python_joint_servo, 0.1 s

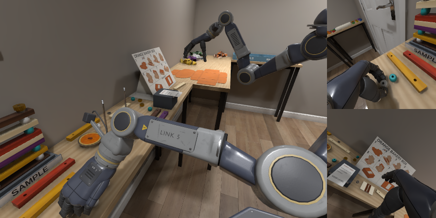R joints 38 60 -16 88 27 -102 -4, 569 -387 254, 9 -4 -99, 99 -7 10, 96, tips 15 -12 123, 21 106 124, 4 106 125, -13 107 122, -28 104 102. L joints 33 60 -60 47 11 -71 100, 688 409 19, 33 -6 -94, -18 -98 0, 19, tips 15 -30 125, 23 -65 125, 6 -63 126, -10 -40 66, -22 -39 60. Torso joints 604. Base. Camera 407 597 412, 30 -85 -44, -94 -34 2
right.servo_j([0.666, 1.041, -0.286, 1.543, 0.468, -1.775, -0.076])
right.gripper.move(0.096)
right.move_thumb(0.015, -0.012, 0.123)
right.move_index(0.021, 0.106, 0.124)
right.move_middle(0.004, 0.106, 0.125)
right.move_ring(-0.013, 0.107, 0.122)
right.move_little(-0.028, 0.104, 0.102)
left.servo_j([0.567, 1.051, -1.052, 0.815, 0.187, -1.239, 1.751])
left.gripper.move(0.019)
left.move_thumb(0.015, -0.030, 0.125)
left.move_index(0.023, -0.065, 0.125)
left.move_middle(0.006, -0.063, 0.126)
left.move_ring(-0.010, -0.040, 0.066)
left.move_little(-0.022, -0.039, 0.060)
torso.move(0.604)
base.move(0.000, 0.000, 0.000)

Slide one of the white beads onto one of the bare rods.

left.gripper.move(0.004)
left.move_thumb(0.015, -0.032, 0.124)
left.move_index(0.023, -0.064, 0.125)
left.move_middle(0.006, -0.061, 0.126)
left.move_ring(-0.010, -0.040, 0.065)
left.move_little(-0.021, -0.039, 0.059)
